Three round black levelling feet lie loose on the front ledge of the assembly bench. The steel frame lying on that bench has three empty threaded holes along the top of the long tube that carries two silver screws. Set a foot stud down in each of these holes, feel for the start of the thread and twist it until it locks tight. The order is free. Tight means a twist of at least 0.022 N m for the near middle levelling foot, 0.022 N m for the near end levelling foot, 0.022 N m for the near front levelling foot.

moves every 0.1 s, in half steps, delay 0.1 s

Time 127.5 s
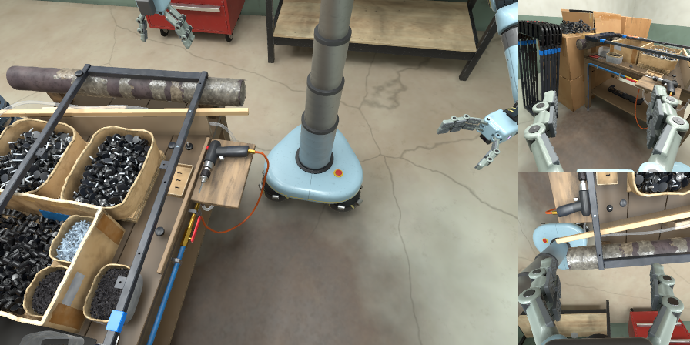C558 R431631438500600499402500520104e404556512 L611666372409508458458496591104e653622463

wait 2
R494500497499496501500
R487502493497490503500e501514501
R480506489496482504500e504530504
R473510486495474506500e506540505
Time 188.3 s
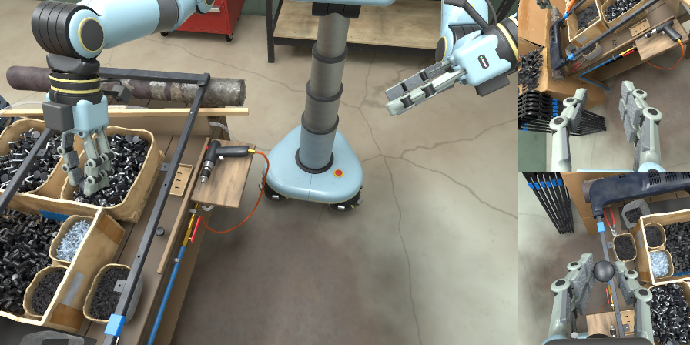C558 R421608318481582446406501535027e459586420 L548598343422562494537553576044e603618401

L501500501
hold
R501500501
R501502501 L500500503
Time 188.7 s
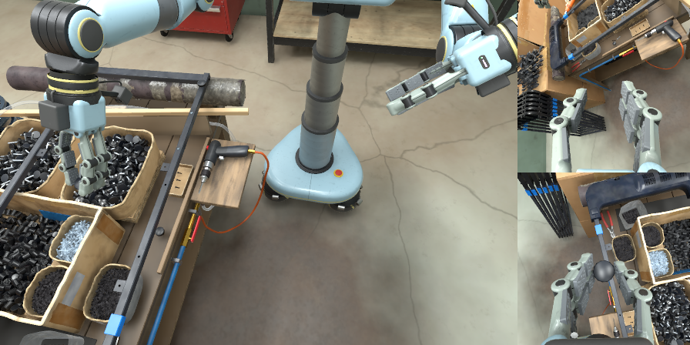C558 R421608318480582446407501536027e459585420 L549598343422562495537553576044e603618401

R501508501e500510500 L500508500e500510500
R500518500e501520499 L500518500e501520499
R500528500e501532499 L500530500e501530499
R500536500e501540499 L500536500e501538499
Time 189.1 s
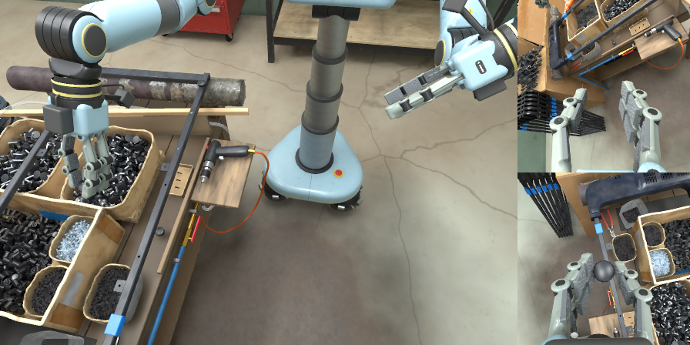C558 R421611318480582446407501536027e459587420 L549601343422562495537553576044e603620401

R500546503e500550500 L500544503e500546500
R500554503e500556500 L500552503e503552503
R500550500e501552499 L500550500e501548501
R500546500e500548497 L500546500e501546499
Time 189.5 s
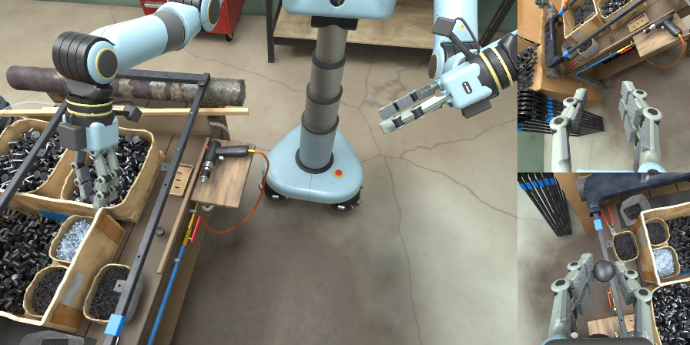C558 R421621318480582446407501536027e459597420 L549611343422562495537553576044e603629401

R501542501e500548497 L501542501e501544499
R500540503e500546497 L501540501e501542499
R500538503e500544497 L501538501e500540497
R500536500e500542497 L499536501e500540497
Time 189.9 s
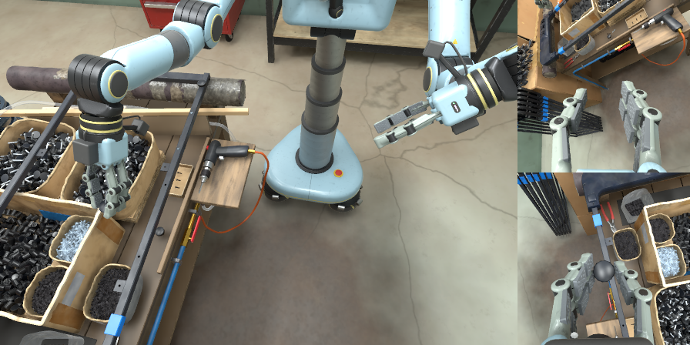C558 R421630318480582446407501536027e459607419 L549620343422562495537553576044e603639401

R500538500e500544497 L499538501e500542497
R500538500e500544497 L499538501e500542497
R500538503e500546497 L501538501e501542496
R500538503e500546497 L501538501501500501500e501542496
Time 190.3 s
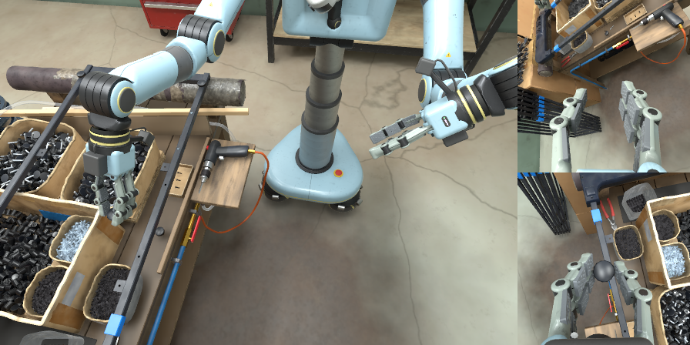C558 R421639317480582446407501536027e458619419 L549629343422562495537553576044e603649401

R500538503e500546497 L501540501e501542496
R500540500e500544497 L500538500e500542497
R500534500e498542496 L500534500e500540494
R500536500e498546496 L499538501e498542496
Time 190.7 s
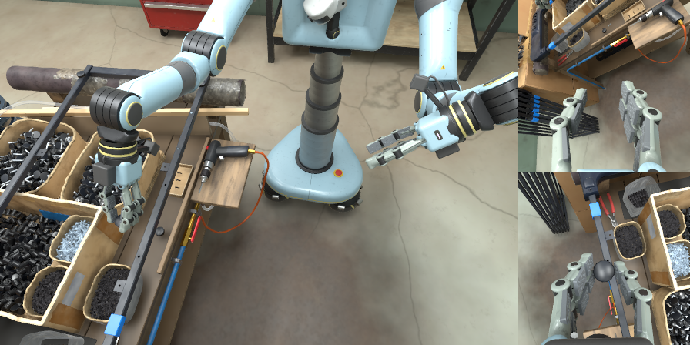C558 R421647317480582446407501536027e458629418 L549637343422562495537552577044e603658400

R500538503e498548496 L500538503e498544496
R500542503e498550496 L501540501e498544496
R499540501e498548496 L501540501e500544494
R500540500501500501500e500548494 L500540500e500544494
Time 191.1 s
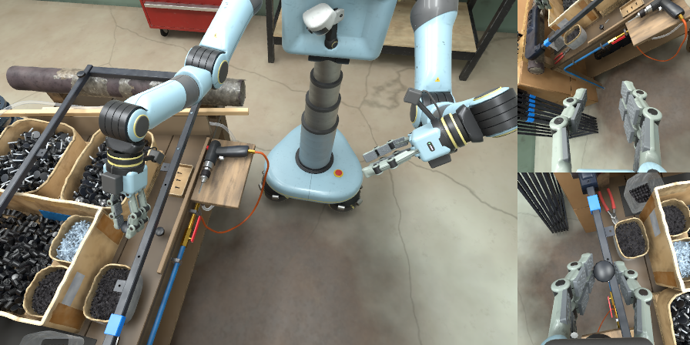C558 R421656318480582446407501536027e458639418 L549645343422562495537552577044e603667400

R500540500e500550494 L500540500e498544493
R501540501e498554496 L501542501e500546494
R500540503e497554497 L500542503e500546494
R500540503e497552497 L500540503e500546494
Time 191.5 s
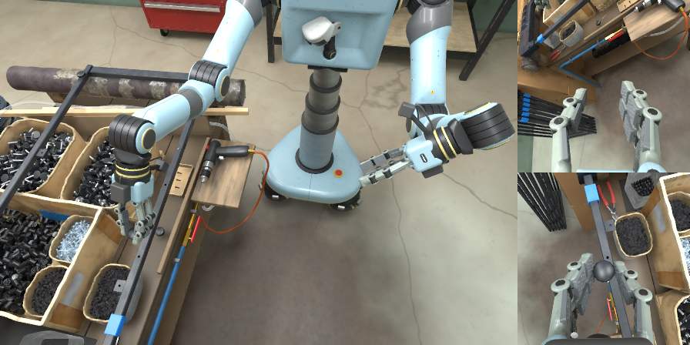C558 R421663318479582447407500536027e458647417 L549653343422562495537552577044e604674399

R500536500e497550494 L499534501e498542493
R500528500e495546493 L501528501e498538487
R501516501e497532494 L501518501e498526490
Re499516499 Le500512494
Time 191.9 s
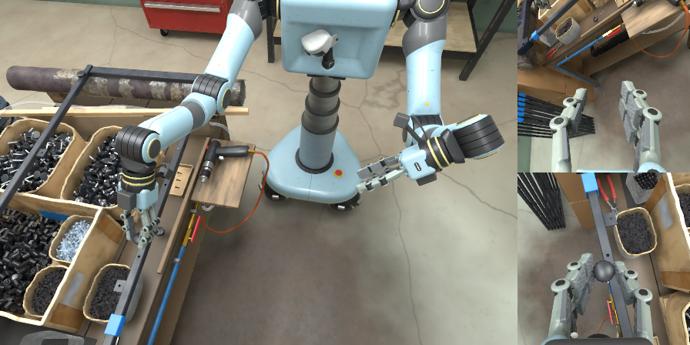C558 R421671318479582447407500536027e457657416 L549660343422562495537552577044e603684397

R500494503 L500498503
L500500503499500499500
R500502500
R500504500499500499500
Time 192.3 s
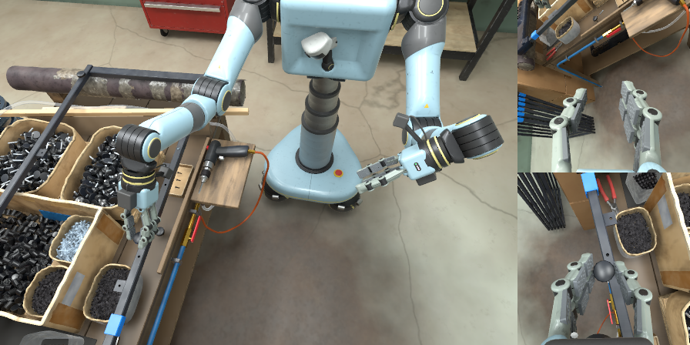C558 R421670318479582447407500536027e457659415 L549660343422562494537553577044e603685396

hold
hold
hold
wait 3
R491506486503500500500
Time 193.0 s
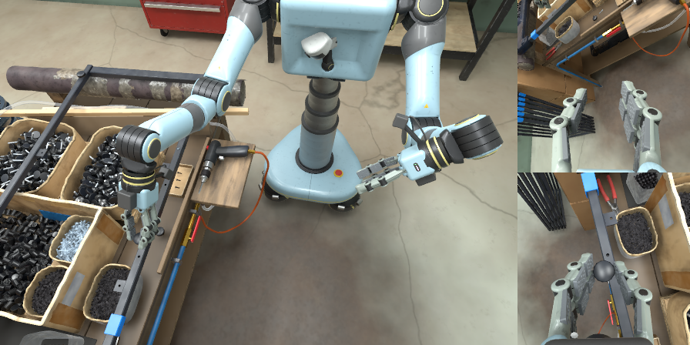C558 R421671318480582446407501536027e457660416 L549660343422562495537553577044e603685396

R482512472
R479514464504500501500
R480516468504500501500
R488516481
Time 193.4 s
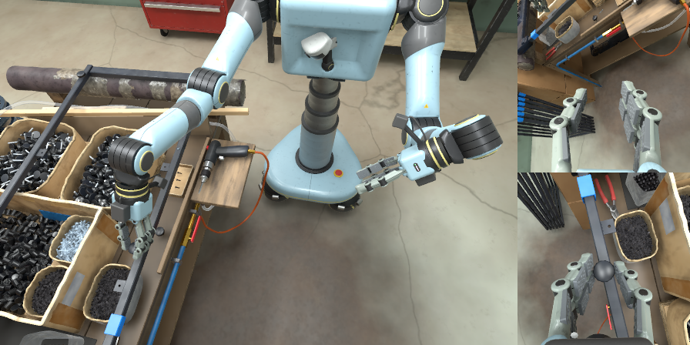C558 R417674311480584449407500536027e457644413 L548660343422562494537553577044e603685396

R496516496
R497512500
hold
hold
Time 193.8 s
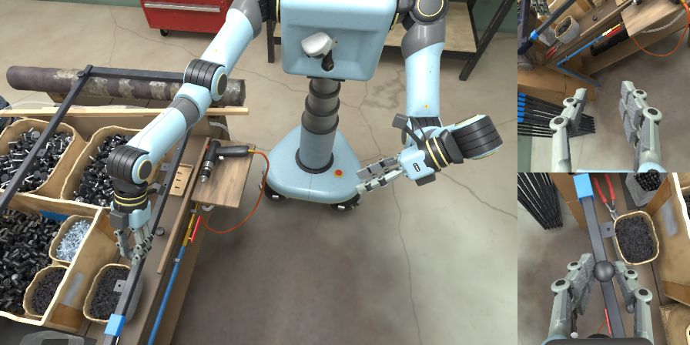C558 R416676310480584449407499536027e457642413 L548660343422562495537553577044e603685396

hold
hold
R501506501
R500510503
R500512503
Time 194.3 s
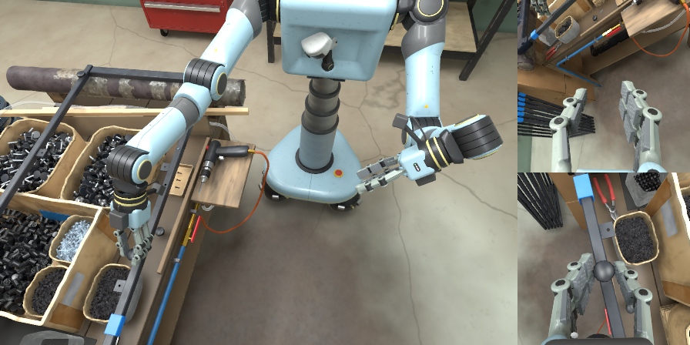C558 R416677310480583449407499536027e457642413 L549660343422562495537553577044e603685396

R499510501
hold
hold
hold
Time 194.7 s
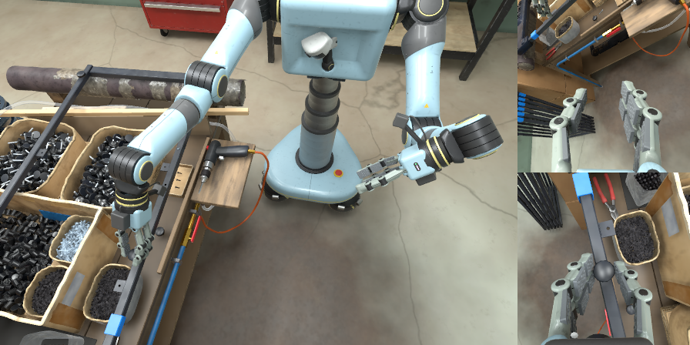C558 R416678311479583448407499536027e456644413 L549660343422562494537553577044e603685396

R500502500
R501498501
R502498504
R503498508
hold
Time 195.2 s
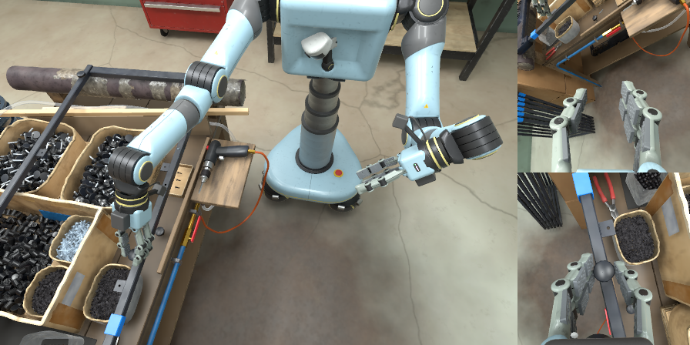C558 R416678311480583449407499536027e457645413 L549660343422562495537553577044e603685396

R502502504
R501504501
R501506501
hold
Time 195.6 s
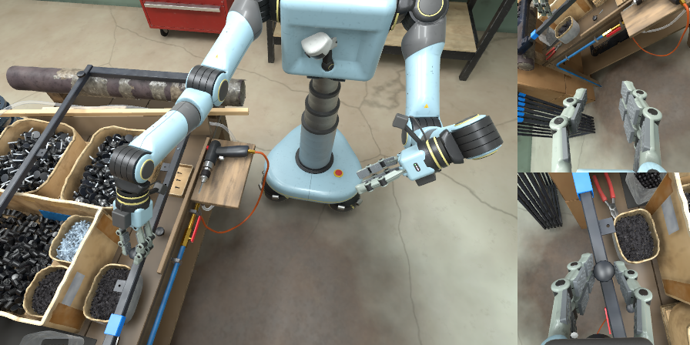C558 R416678312479583449407499536027e456648413 L549660343422562495537553577044e603685396

hold
R503504500
R504502498
R503502500
R503502503
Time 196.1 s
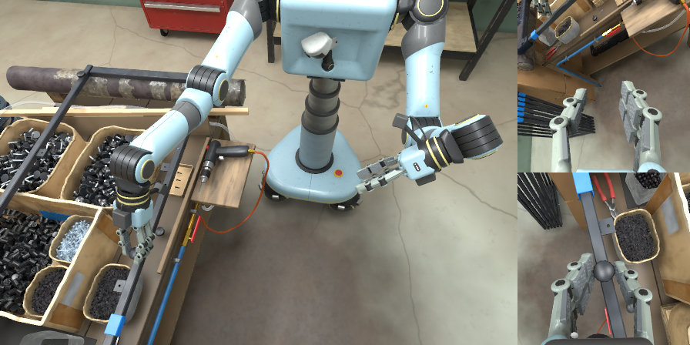C558 R416678311479583449407499536027e457647413 L548660343422562495537553577044e603685396

hold
R499502504
hold
R496502502
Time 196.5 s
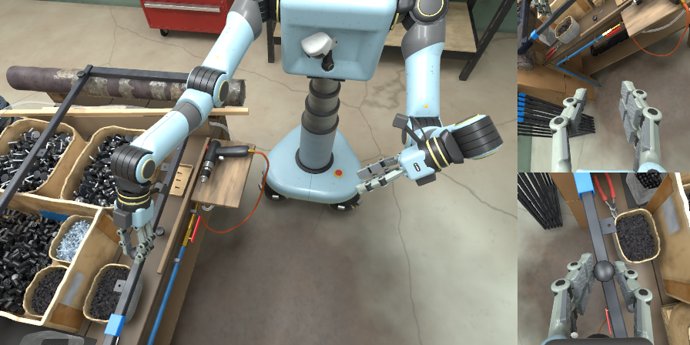C558 R417678312480583449407499536027e457649413 L549660343422562495537553577044e603685396

hold
R496502499
hold
R500502497
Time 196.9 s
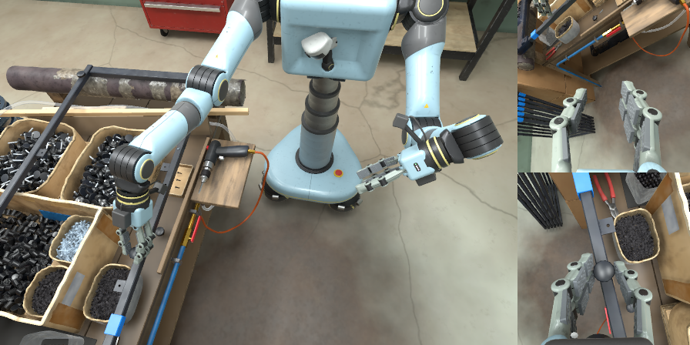C558 R416678312480584449407499536027e456647413 L549660343422562495537553577044e603685396

hold
R503504497
hold
hold
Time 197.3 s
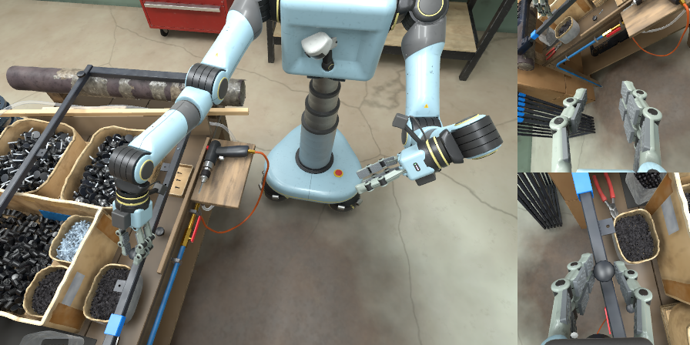C558 R416678311479583449407499536027e456646413 L548660343422562495537553577044e603685396

hold
R504504501
R504502504
R503502506
hold
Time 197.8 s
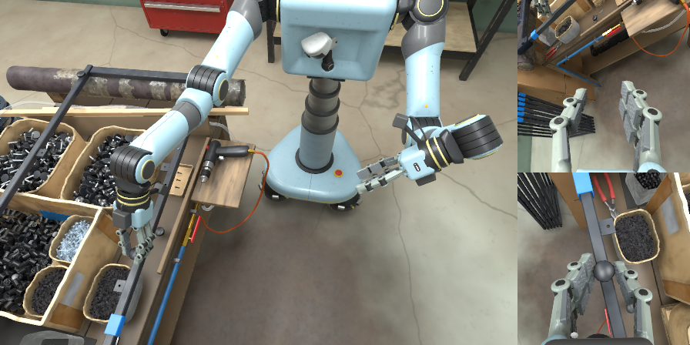C558 R416678311479583449407499536027e457648413 L549660343422562495537553577044e603685396

R499502504
hold
R494502500
R496502499
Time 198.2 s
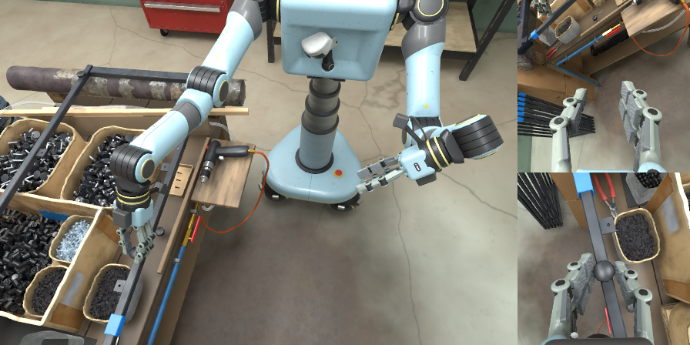C558 R417678312480583449407499536027e456649413 L549660343422562494537553577044e603685396

R497502497
R498502496
R501502496
R503502497
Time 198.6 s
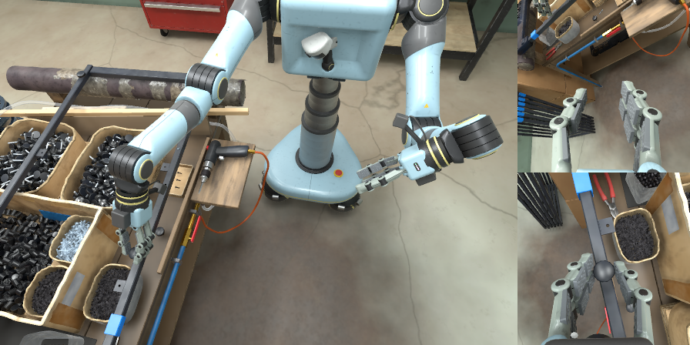C558 R416678312480584449407499536027e456646413 L549660343422562495537553577044e603685396

R504504498
R506504500
hold
hold
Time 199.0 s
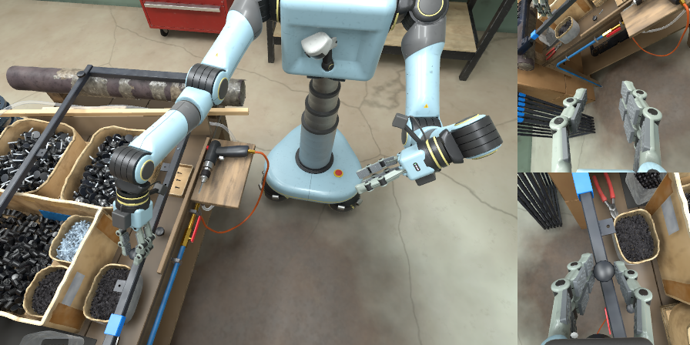C558 R416678311479583449407499536027e457647413 L548660343422562495537553577044e603685396

hold
R501500501
hold
hold
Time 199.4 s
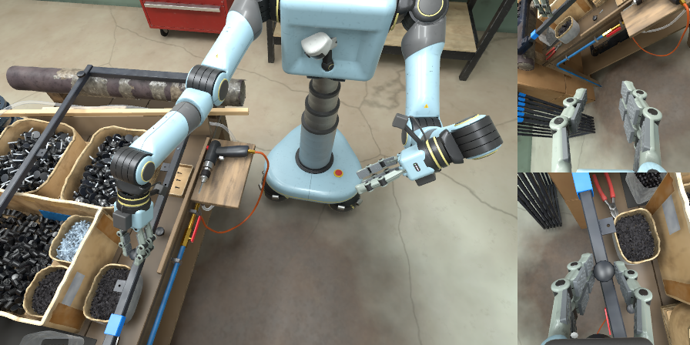C558 R416679311479583449407499536027e457647413 L549660343422562495537553577044e603685396

R501500501
hold
hold
R501504501
R501508501
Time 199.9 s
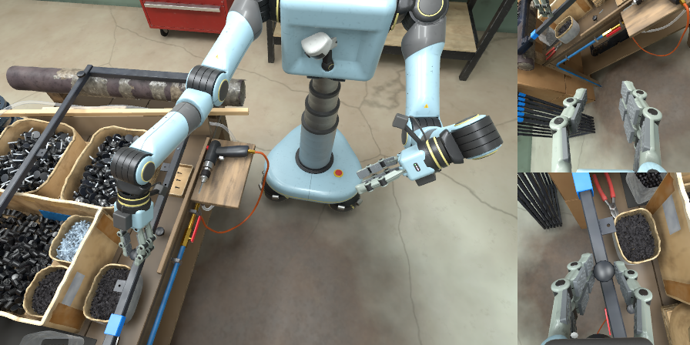C558 R416679311479583449407499536027e457648413 L549660343422562495537553577044e603685396

R501510501
R500506500
R500506500
hold
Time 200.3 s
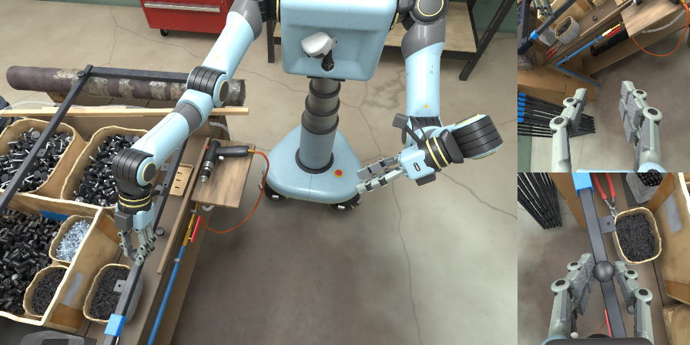C558 R416680311479583449407499536027e457648413 L549660343422562495537553577044e603685396

hold
R500502500
R500500500500500500517
hold
hold
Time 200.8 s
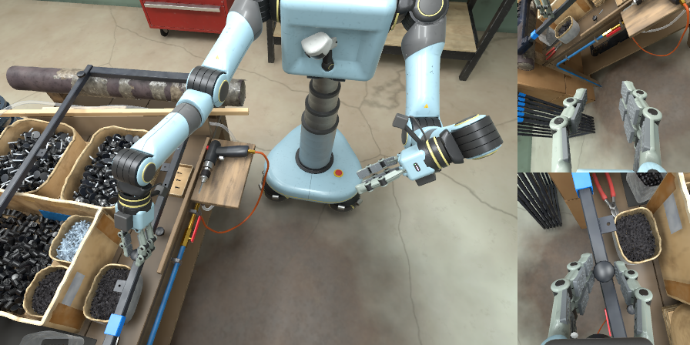C558 R416681311479583449407499536036e457649413 L549660343422562495537553577044e603685396

hold
R500492503500498500516
R493476505503490506500
R489460506505476515500
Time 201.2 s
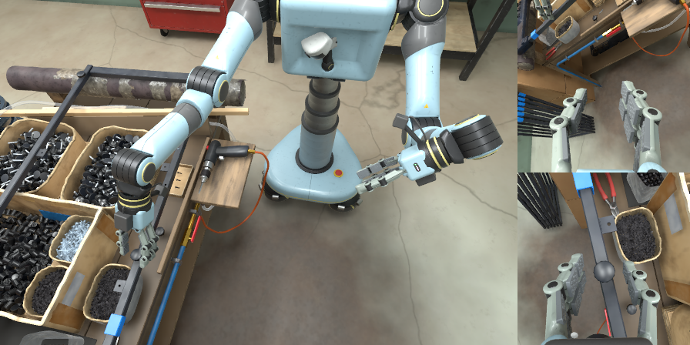C558 R416679311480584449406498533060e456647413 L548660343422562495537553577044e603685396

R489464506510452531500 L501498501
R493484505513432542500
R494494500515424549500
R496496502516422550500
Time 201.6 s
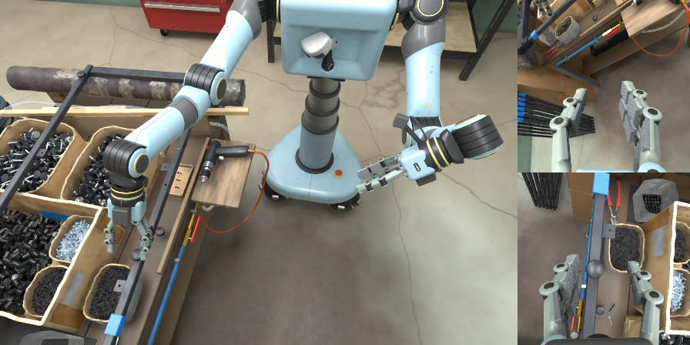C558 R414674312479582447405470491060e455648414 L549660343422562495537553577044e603685396

R494494503516422553500
R493496505516424553500
R492500503518424552500
R492502503518428549500
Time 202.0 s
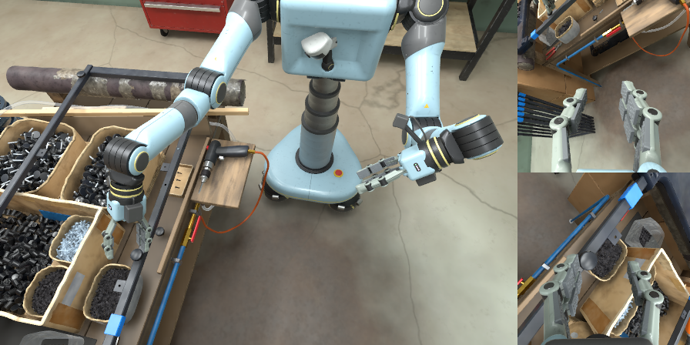C558 R413673312478581445435446447060e455650414 L549660343422562495537553577044e603685396

R492506506511446538500
R492512506507468522500
R494508503502486510500
hold
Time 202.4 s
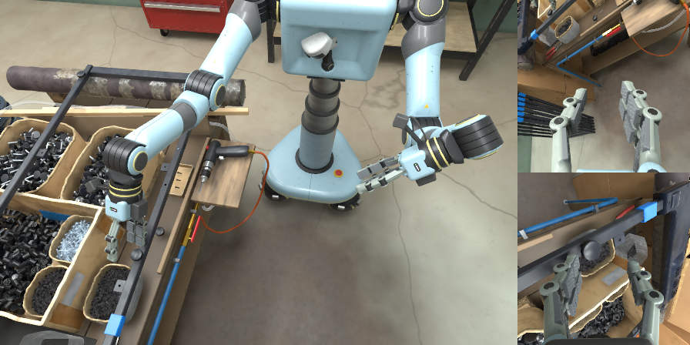C558 R411675313478580444471440426060e453654416 L549660343422562495537553577044e603685396

hold
hold
hold
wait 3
R497498494
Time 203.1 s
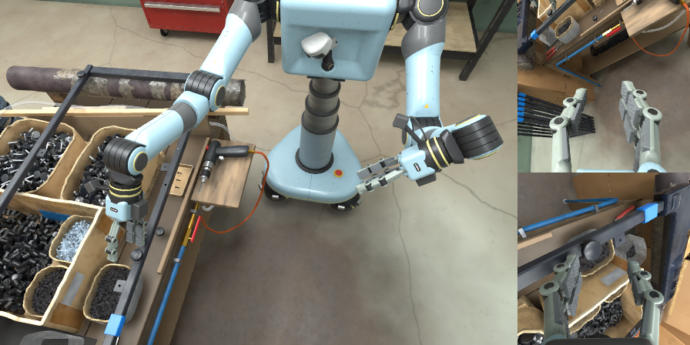C558 R411675313478579444471439426060e453654416 L549660343422562495537553577044e603685396

R498498487
R518498484
R538498483
R550498478
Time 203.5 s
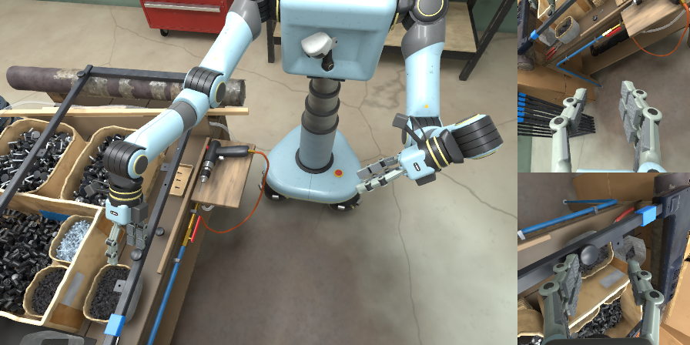C558 R414675310478580444470439426060e456650414 L549660343422562495537553577044e603685396

R550500481
R531500496500500500500
R505500513
R462500530
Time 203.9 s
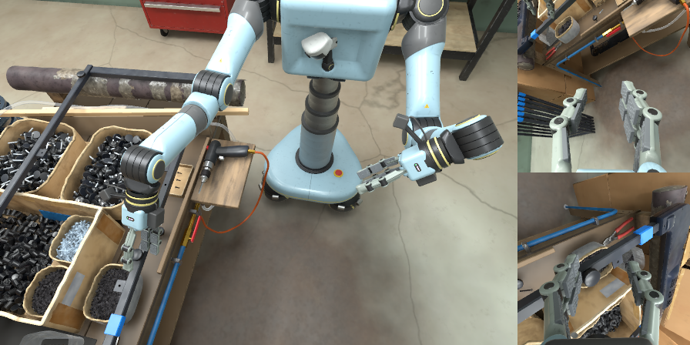C558 R421675309477580444471440426060e459653413 L549660343422562495537553577044e603685396

R433498534
R443500515
R476498494
R516498482
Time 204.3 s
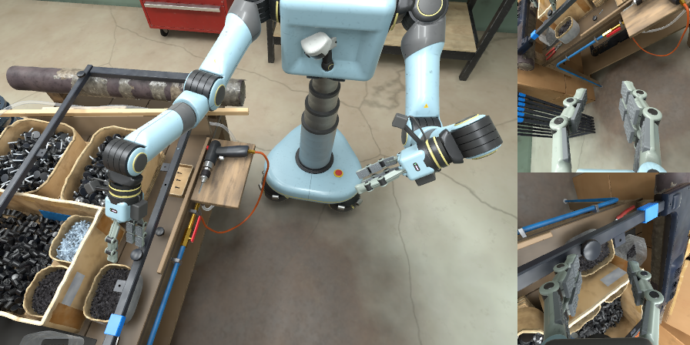C558 R411676312478580444471440426060e454651415 L548660343422562495537553577044e603685396

R540498480
R550498478
R550498481
R532498494
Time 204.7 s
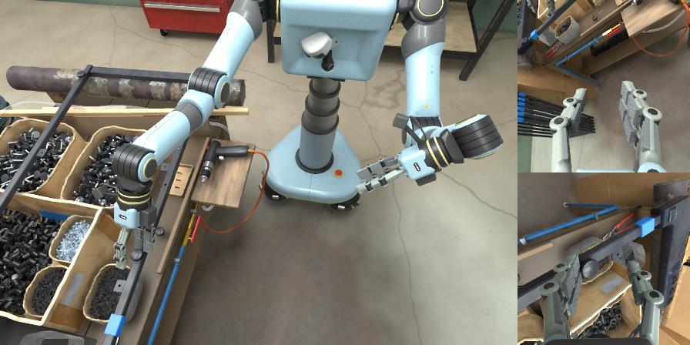C558 R419675309478580444470440426060e458650413 L549660343422562495537553577044e603685396

R508498512
R462500530
R432500532
R443500515
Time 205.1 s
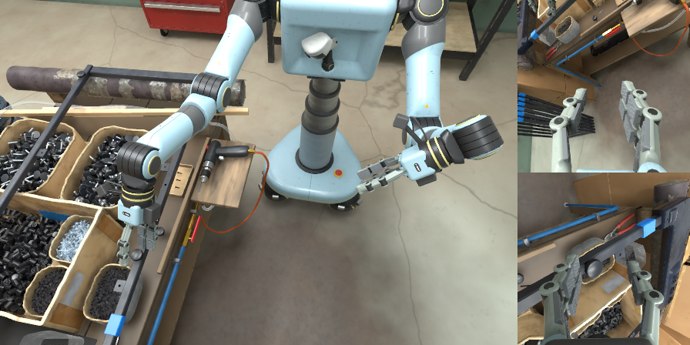C558 R414675312477580444471440426060e455654415 L549660343422562495537553577044e603685396

R477500495
R516498482
R539498481
R550498478
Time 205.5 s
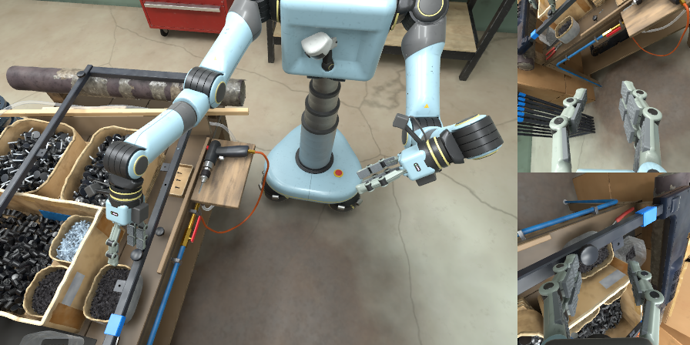C558 R414675310478580444471440426060e456650414 L549660343422562494537553577044e603685396

R549498480
R532498494
R506498511
R462502530
